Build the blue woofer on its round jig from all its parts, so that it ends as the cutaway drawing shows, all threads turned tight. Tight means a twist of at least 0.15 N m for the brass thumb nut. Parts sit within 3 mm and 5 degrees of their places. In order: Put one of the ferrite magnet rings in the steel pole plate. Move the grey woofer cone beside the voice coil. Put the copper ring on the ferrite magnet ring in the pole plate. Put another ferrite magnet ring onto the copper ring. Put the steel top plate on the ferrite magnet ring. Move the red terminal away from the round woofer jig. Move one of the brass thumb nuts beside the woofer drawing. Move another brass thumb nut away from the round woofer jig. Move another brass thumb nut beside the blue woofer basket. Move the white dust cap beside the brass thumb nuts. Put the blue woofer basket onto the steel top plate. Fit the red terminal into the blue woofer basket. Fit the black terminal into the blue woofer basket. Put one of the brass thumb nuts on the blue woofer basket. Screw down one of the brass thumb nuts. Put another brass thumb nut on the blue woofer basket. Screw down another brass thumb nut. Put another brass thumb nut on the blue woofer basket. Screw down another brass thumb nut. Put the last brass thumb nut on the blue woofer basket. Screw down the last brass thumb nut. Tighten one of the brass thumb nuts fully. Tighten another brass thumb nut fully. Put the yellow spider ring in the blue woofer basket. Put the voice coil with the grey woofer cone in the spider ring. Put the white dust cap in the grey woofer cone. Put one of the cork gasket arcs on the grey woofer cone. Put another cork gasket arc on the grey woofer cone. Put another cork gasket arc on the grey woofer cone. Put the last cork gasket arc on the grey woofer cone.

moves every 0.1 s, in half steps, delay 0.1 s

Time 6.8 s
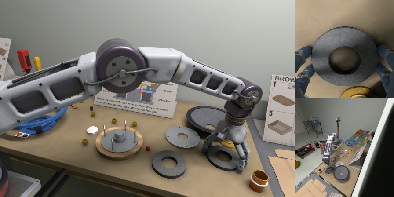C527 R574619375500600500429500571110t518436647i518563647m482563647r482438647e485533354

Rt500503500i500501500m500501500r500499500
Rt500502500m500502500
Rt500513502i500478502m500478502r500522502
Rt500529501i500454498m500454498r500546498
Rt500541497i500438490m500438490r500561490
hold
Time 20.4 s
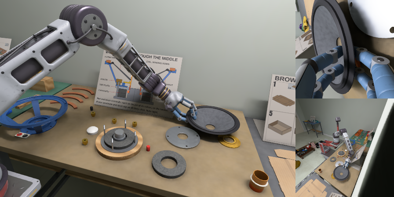C527 R557612430581554478448584513000t519493647i518509647m482508648r482491647e454517394

Rt500522487i500471482m500470481r500529482
Rt500527482i500463474m500463473r500537474
Rt500526483m500464474r500536475
hold
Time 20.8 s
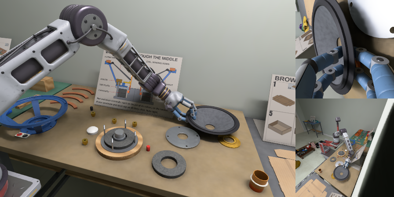C527 R557612430581554478448584513000t518495646i518507646m482506646r482493646e454517394

Rt500525484
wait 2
R500496500
R500490500
R500480500
R500470500
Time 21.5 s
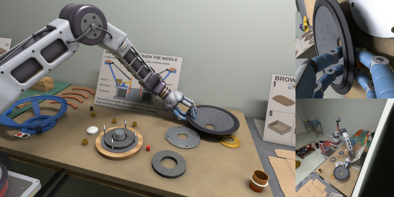C527 R557610430581554478448584513000t518495646i518507646m482506646r482493646e454516394

R500468500
R500474500
R500484500
hold
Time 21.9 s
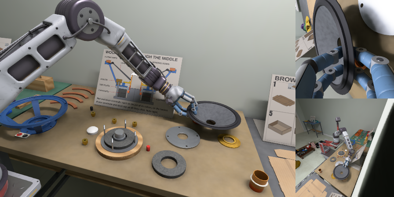C527 R557604430581554478448584513000t518495646i518507646m482506646r482493646e452513392

hold
R500500500
hold
R501498496500502500500
R504494485
R508488469500506500500
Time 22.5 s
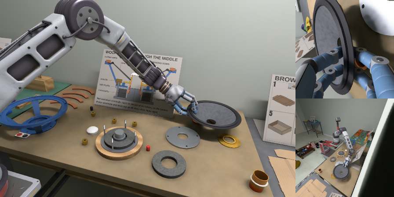C527 R557604429581554477448584514000t518495646i518507646m482506646r482493646e452512392

R512480447500510503500
R517474428500514503500
R523468412500516503500
R525470404500516503500
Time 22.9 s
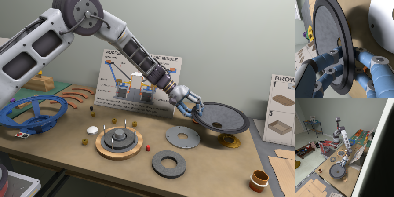C527 R560600417578555471448583518000t518495646i518507646m482506646r482493646e453509387

R525470399500518503500
R524476401499520502500
R524482401497520500500
R524486398497520500500
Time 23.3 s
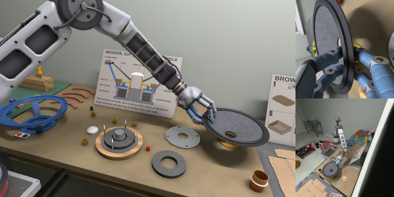C527 R565594396573557461449582525000t518495646i518507646m482506646r482493646e456504378

R525488396498518499500
R525492399498518499500
R524496401498518499500
R521500411498518499500
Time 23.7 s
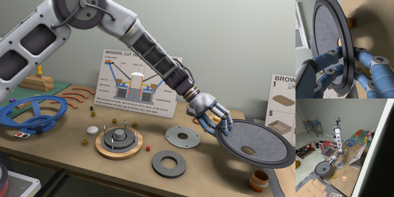C527 R570592375567556452453583530000t518495646i518507646m482506646r482493646e460502370

R518502426498514499500
R513510450498510499500
R508516473
R502518491
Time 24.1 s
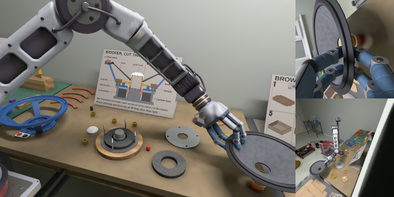C527 R574593361563555445456583534000t518495646i518507646m482506646r482493646e464504364

R500510500498500499500
hold
hold
hold
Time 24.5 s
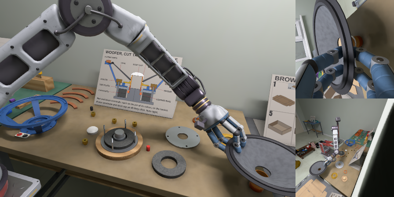C527 R574595360563555445457584533000t518495646i518507646m482506646r482493646e465505364

R500500503499500502500
R500504503496500502500
R500508503
R502512501
R500516500
